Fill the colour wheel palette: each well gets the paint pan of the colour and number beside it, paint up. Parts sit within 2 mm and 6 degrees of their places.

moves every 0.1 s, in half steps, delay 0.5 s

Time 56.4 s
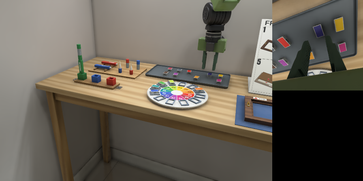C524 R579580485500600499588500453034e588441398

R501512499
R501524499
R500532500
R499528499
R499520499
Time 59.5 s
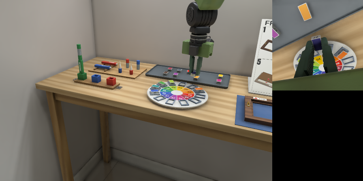C524 R554579462500600500579500438018e574430387

R426500430499514499500
R429502432499514501500
R441508441499514501500
R452512454500514500500
R468516470500510500500
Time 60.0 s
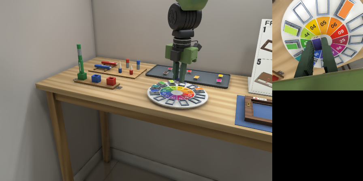C524 R534579442500600500570500428018e560424378

R481514482500508500500
R493510493
hold
R500500500
hold
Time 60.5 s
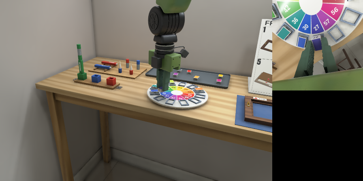C524 R518581427500600500560500420018e548421370

R500500500
R501508499
R501518499
R500520500
R500516500
R500510500
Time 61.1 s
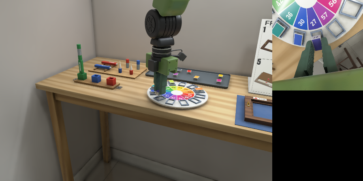C524 R516582426500600500558500418018e545422370

R500508500500498500510
R500504500500498500509
hold
hold
hold
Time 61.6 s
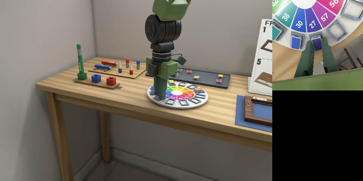C524 R517586426500600500558500418018e544424372

R500490500500498500500
R500480503500494500507
R505472513500488500500
R512472528500484500500
R523476555500482500500
R530482578500480500500
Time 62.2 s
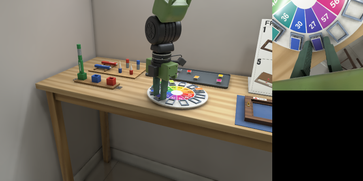C524 R517587426500600500559500419027e544425372

R536492592500480500500
R538494597500482500500
R538498597500482500500
R538500597500482500500
R538500597501482501500
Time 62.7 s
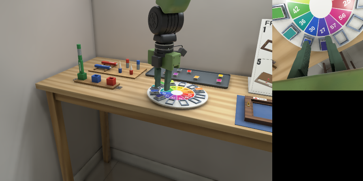C524 R520580434500600500569500427034e548423372

R535500597501482501500
R536502595500480500500
R535504591501480499500
R532506577501482499500
R523506560501482501500
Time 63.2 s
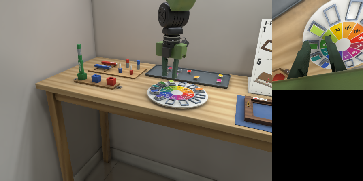C524 R530579460500600499580500440034e557431383

R517510541501486501500
R509510525501490499500
R503504511501494499500
hold
hold
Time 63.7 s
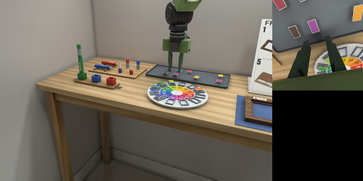C524 R539580482500600499590500455034e564444395

hold
R500512500
R500524500
R500530500
R500528500
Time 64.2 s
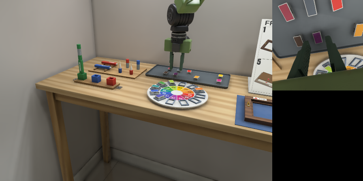C524 R542581487500600500592500462034e565448398

R500522500
R500516500
hold
R500502500
R500502500500500500478
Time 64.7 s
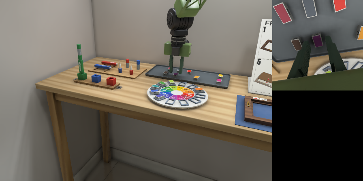C524 R541586487500600500592500462034e565450400

hold
hold
hold
R500498500
R500486500
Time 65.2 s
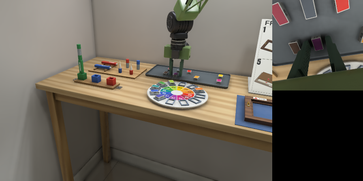C524 R541589487500600500592500462034e565452401

R500474497500502500500
R497466486
R494466469
R486470440
R479478411
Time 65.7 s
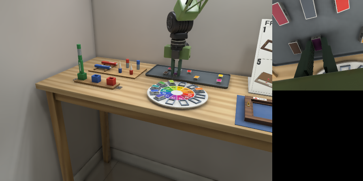C524 R541588487500600500592500462018e565452401

R476486397500502500500
R478490393
R476496392
R476498392
R475500393497502500500
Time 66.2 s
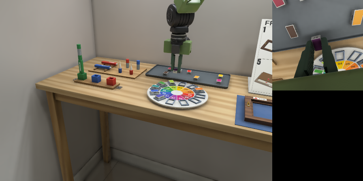C524 R539581478500600500592500461018e564444395

R475500393
R475500393
R476502397500502500500
R481508413
R486512434
